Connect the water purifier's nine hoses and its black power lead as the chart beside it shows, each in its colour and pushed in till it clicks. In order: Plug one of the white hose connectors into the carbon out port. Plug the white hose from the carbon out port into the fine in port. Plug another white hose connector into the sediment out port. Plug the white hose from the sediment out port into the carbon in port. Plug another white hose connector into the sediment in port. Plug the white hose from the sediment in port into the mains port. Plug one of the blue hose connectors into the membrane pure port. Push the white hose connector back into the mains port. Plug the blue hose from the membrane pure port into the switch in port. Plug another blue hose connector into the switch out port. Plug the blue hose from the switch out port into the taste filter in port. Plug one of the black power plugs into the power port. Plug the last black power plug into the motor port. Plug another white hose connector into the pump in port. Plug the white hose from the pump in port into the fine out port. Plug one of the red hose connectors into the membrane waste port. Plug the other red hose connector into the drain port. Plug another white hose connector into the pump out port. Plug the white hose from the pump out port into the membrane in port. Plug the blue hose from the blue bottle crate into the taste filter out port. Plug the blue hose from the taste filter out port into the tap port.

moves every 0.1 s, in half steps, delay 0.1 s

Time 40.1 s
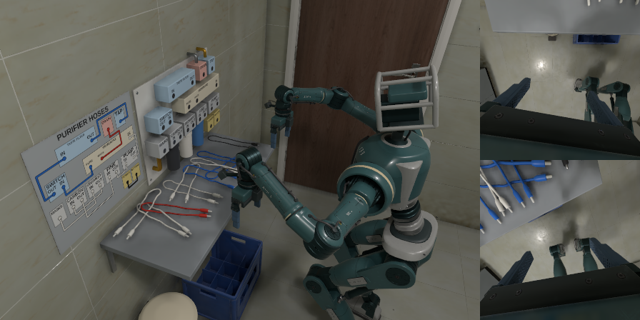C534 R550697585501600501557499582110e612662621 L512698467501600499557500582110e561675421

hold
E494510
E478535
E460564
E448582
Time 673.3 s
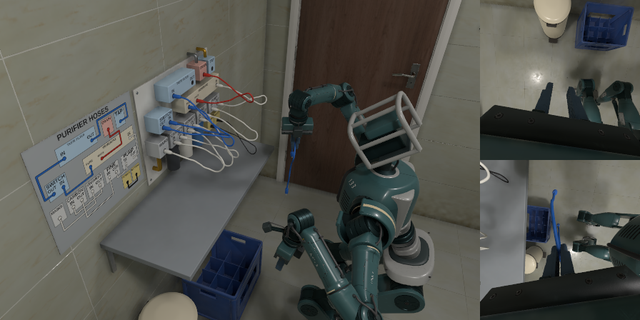C534 R557678545500598517600500496005e607642588 L540728446483598510552500585028e585711385

R500458500e500458500 L500458500e500458500
R500462500e500458500 L500462500e502460499
R500458500e499458498 L500458500e500458500
R500458500e499458498 L500458500e500458500
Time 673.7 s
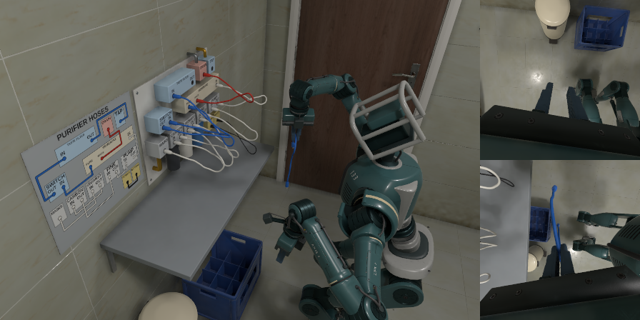C534 R557670545500598517600500496005e607635588 L540721446483598510552500585028e585704385

R500460500e500458500 L500460500e500460500
R500458500e500458500 L500458500e500458500
R501458502e500458500 L500458500e500458500
R500460500e500460500 L500462500e502460499
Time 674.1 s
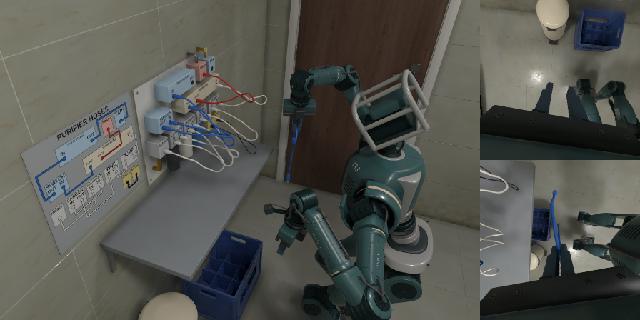C534 R557661545500598517600500496005e607626588 L540711446483598510552500585028e585695385

R500460500e499460498 L500460500e500460500
R500460500e499460498 L500460500e500460500
R500460500e499460498 L500460500e500460500
R500462500e500460500 L500462500e502462499
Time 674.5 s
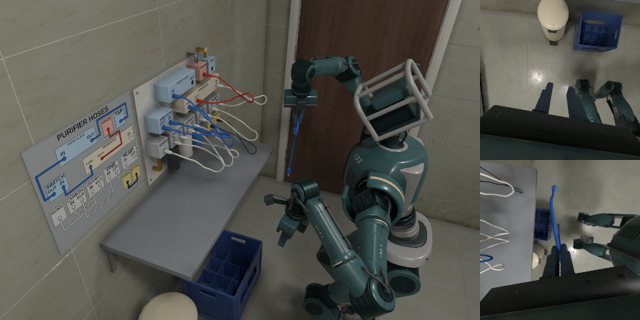C534 R557652545500598517600500496005e607618588 L540703446483598510552500585028e585687385

R500462500e500460500 L500462500e500460500
R500458500e499460498 L500460500e500460500
R500460500e499460498 L500460500e500460500
R500462500e500460500 L500460500e500462500
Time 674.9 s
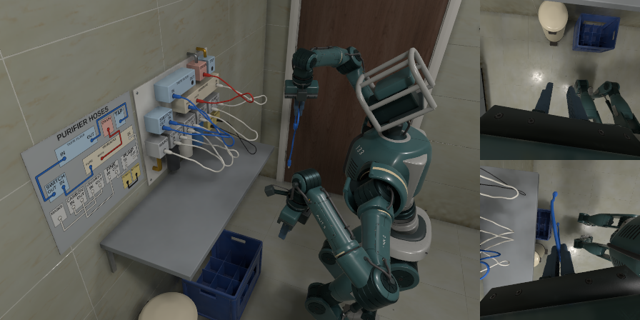C534 R557643545500598517600500496005e607609588 L540694446483598510552500585028e585678385

R500460500e500460500 L500460500e500460500
R500458500e499460498 L500460500e500460500
R500462500e498460501 L500462500e502462499
R500466500e499460503 L500466500e504462498
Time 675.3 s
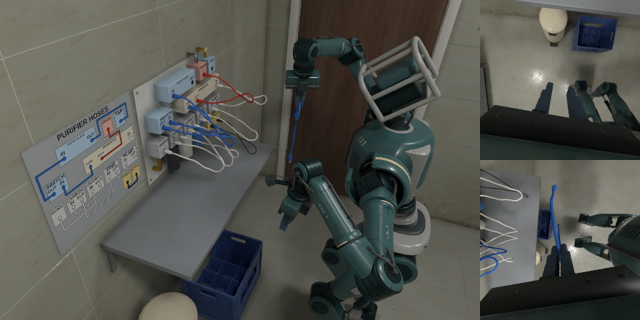C534 R557634545500598517600500496005e607598588 L540685446483598510552500585028e585667385

R500472500e499462503 L500472500e506464499
R501480502e499472503 L500480500e504474500
R500488500e498486501 L500488500e502486499
hold
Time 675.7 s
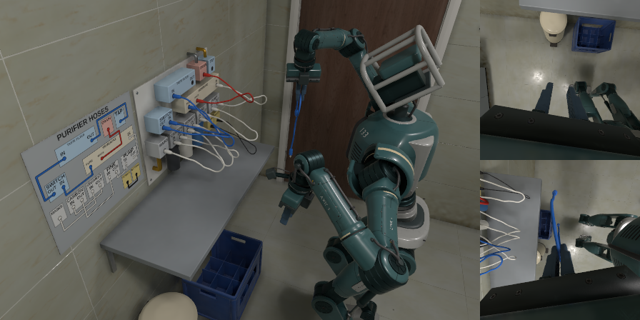C534 R557630545500598517600500496005e607593589 L540681446483598510552500585028e586662385

hold
hold
hold
hold
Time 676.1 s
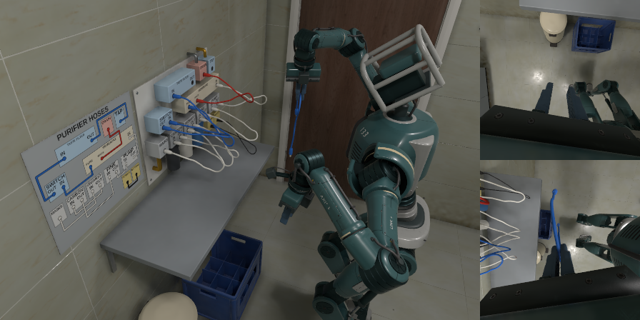C534 R557630545500598517600500496005e607592589 L540680446483598510552500585028e586662385

hold
L499500509498494496500
L499502522497488493500
L499506533493482488500
L499508542492478486500
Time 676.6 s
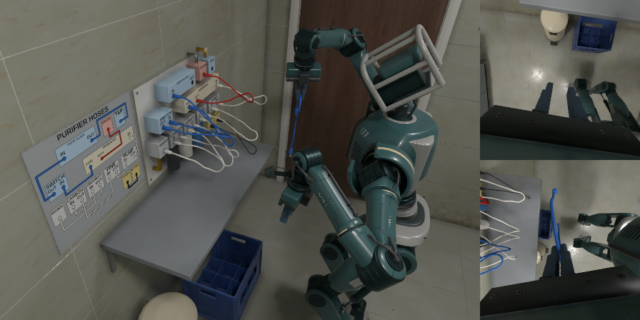C534 R557630545500598517600500496005e607592589 L540681449486599508547500588028e580657387

L500508550493472483500
L500506556493470479500
L499506559495470478500
L499508559495468478500
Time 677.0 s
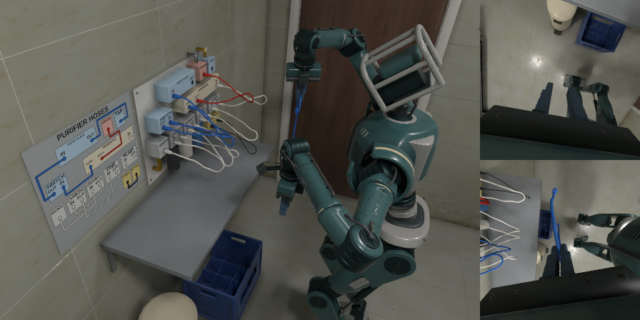C534 R557630545500598517600500496005e607592589 L540682458497600501531500595028e569648391

L501508558498468479500
L499506559499468478500
L500506561499470478500e454470546
L500506561501470478500e460470548
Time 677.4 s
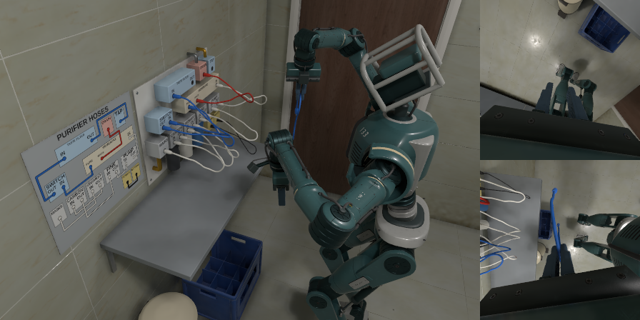C534 R557630545500598517600500496005e607592589 L540684471514599499507500600028e556641401

L498506562501468478500e464482542
L498506562504468479500e467490540
L499506564506470478500
L499506564506470478500
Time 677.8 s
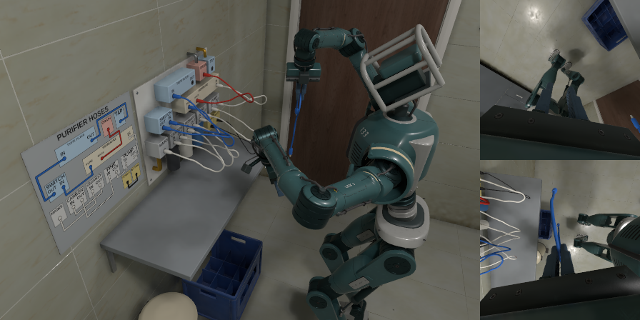C534 R557630545500598517600500496005e607592589 L540685486531595506481500598028e546636413

L499506564508468479500
L499504564509468481500
L497504564509468481500
L497504564511468480500
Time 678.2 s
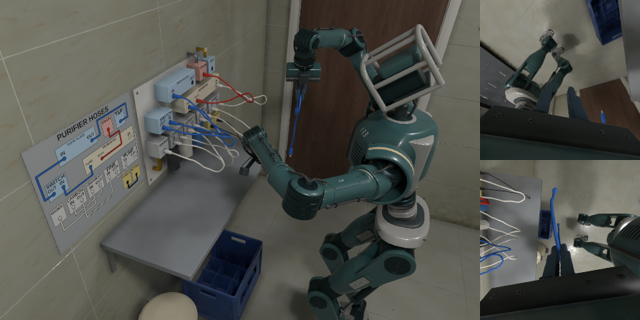C534 R557630545500598517600500496005e607592589 L539686498542589517461500592028e542637418

L495504565514468481500
L495504565514470481500e488506518
L495504565514470483500
L494504566515468485500
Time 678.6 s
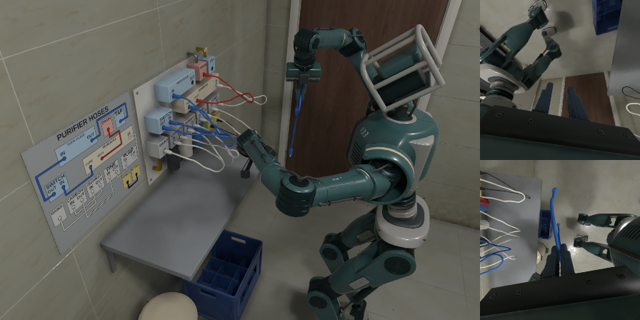C534 R557629545500598517600500496005e607592589 L538688514549579537439501579028e538639424

L493504560515470485500
L494502553514474487500
L495502539511482491500
L498500527508488494500
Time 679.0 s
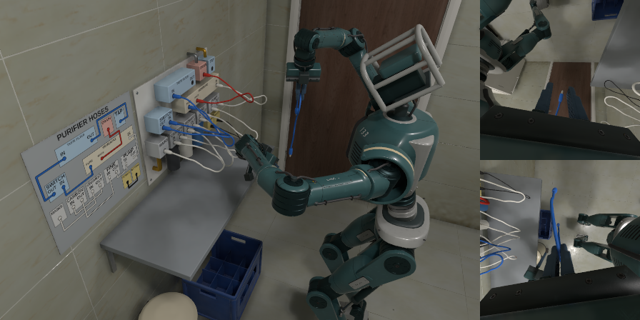C534 R557630545500598517600500496005e607592589 L537688526547570554424500565028e537642426

L498500516506492498500
L499500509502496499500
L499500503500498500500
hold
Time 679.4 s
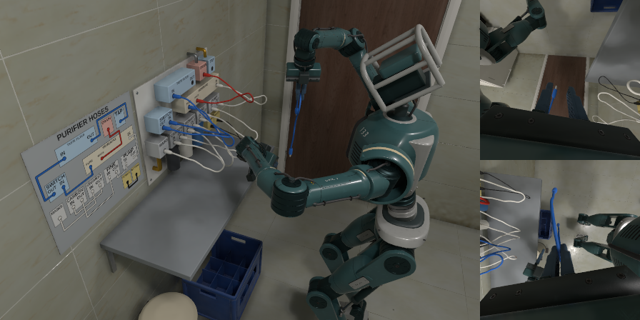C534 R557629545500598517600500496005e607592589 L537688529546567559421500561028e536643427

L500500500
hold
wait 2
L508506508506498498500
L515514515511496495500
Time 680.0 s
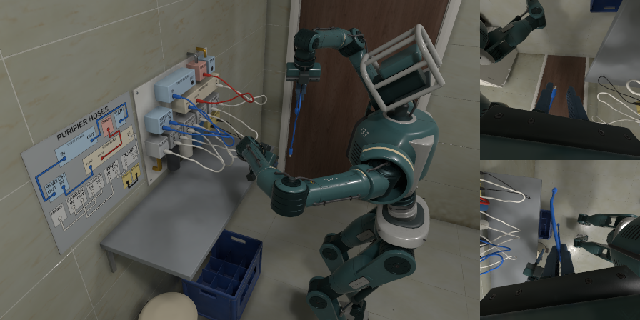C534 R557629545500598517600500496005e607592589 L537688530545567559421500561028e536643427

L525520522517494493500
L530522529520492491500
L536524537520492491500
L537520541520492491500e497526508
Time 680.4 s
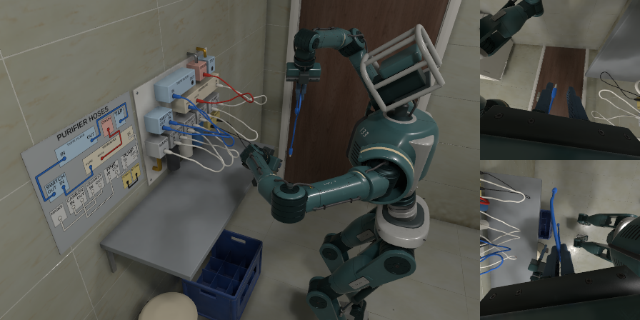C534 R557629545500598517600500496005e607592589 L542693535545556569418497557028e536650426

L532510539515496496500
L522502530508498499500
L513498520
L507498510
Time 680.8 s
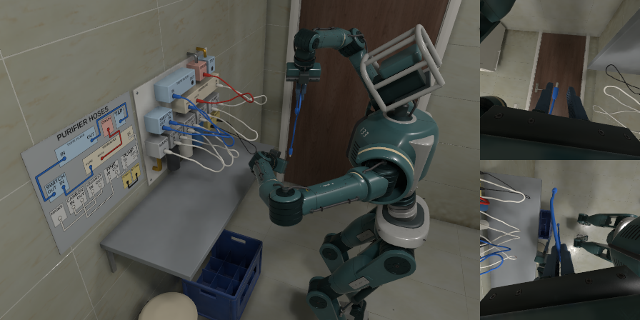C534 R557629545500598517600500496005e607592589 L548695543545548575416494554028e535652429

L503498503
hold
L500500500
hold
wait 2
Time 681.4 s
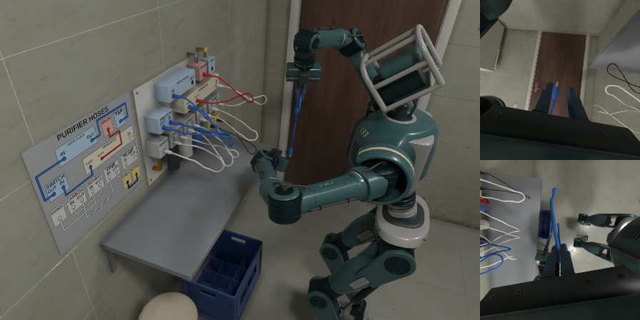C534 R557629545500598517600500496005e607592589 L549694543545548575416494554028e534652429

L509498511
L519494524502498499500
L527492532504498498500
L528492534
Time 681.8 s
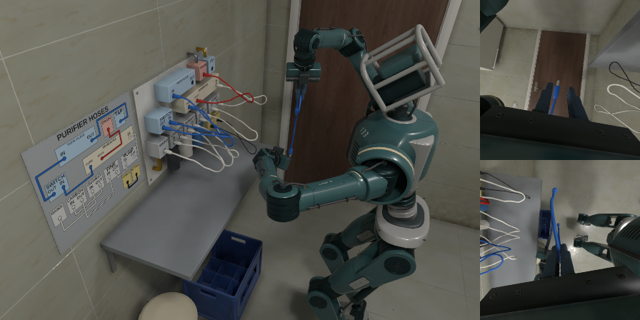C534 R557629545500598517600500496005e607592589 L553693548545547576415494553028e533652432

L524494531502500499500
L519494524
L511496515
L505498507
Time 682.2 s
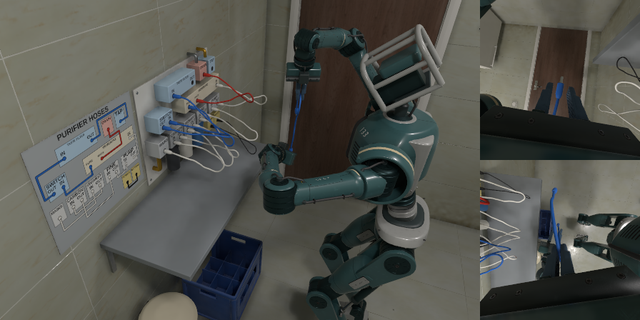C534 R557629545500598517600500496005e607592589 L557692553545546576415494553028e532651437

hold
L501500502
hold
hold
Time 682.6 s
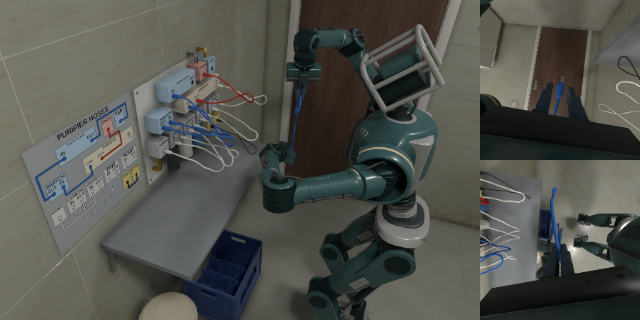C534 R557629545500598517600500496005e607592589 L557692553545546577415494553028e531651438

hold
L503498503498500501500
L506498508496500502500
L507498512496500502500
L508498514496500500500
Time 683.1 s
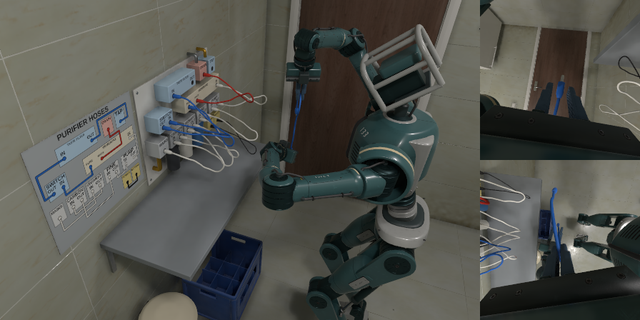C534 R557629545500598517600500496005e607592589 L558692555544548576415494553028e531649440

L507498512
L506498508
L504498505
hold
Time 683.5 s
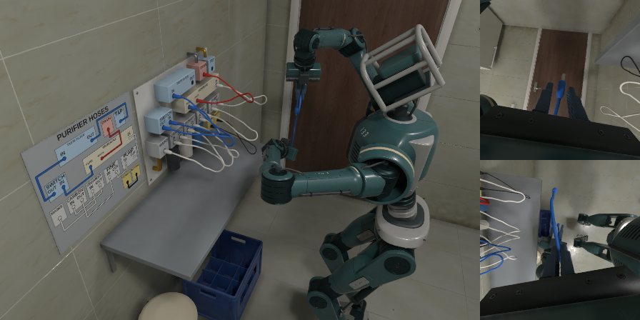C534 R557629545500598517600500496005e607592589 L559691557544549575415495553028e530647443

hold
L500500500500500500472
hold
hold
hold
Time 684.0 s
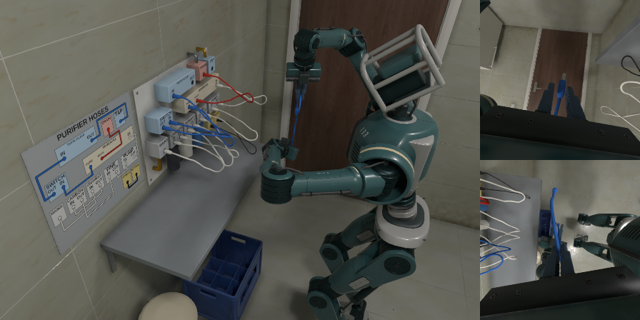C534 R557629545500598517600500496005e607592589 L559691557544549575415495553015e530647443

hold
hold
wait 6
R504502509497502499500
R508506518496502500500
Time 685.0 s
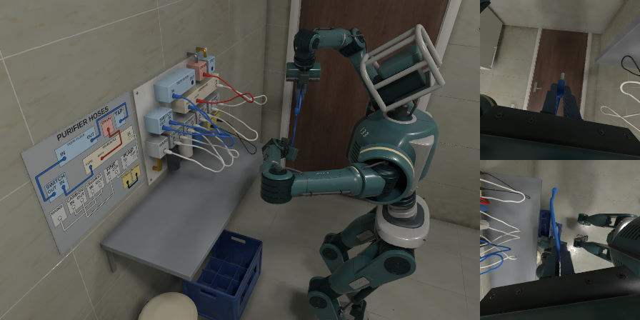C534 R557630545500599517600500496005e607592589 L559691557544549575415495553013e530647443

R511508526492502501500
R512508528491502499500
R513508531489502500500 L498492496495502504500
R515510535487502501500 L496482491488504507500
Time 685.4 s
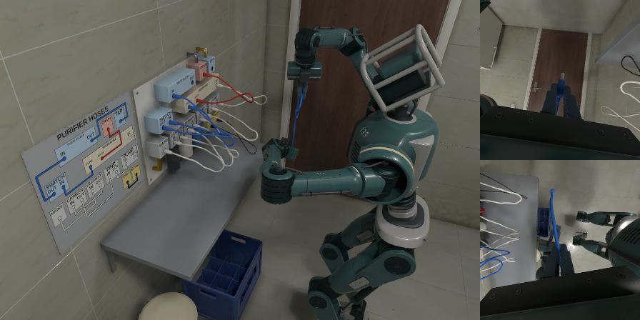C534 R560631551501599511600500494005e609594596 L559691557544549575416495553013e530647443

R517510539487504501500 L496472486481504511500
R517512540487504499500 L494464485478504514500e513420514
R517512540487504499500 L492460482474506516500
R518512542485502500500 L491458480472506516500
